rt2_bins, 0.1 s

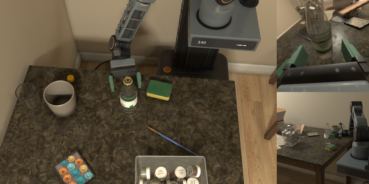R 463 -351 100, 96 24 -14, 25 -97 0, 94. Camera 1103 -248 1081, -53 -5 -85, -9 100 0

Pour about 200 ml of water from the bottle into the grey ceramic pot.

0 128 128 128 128 128 128 0
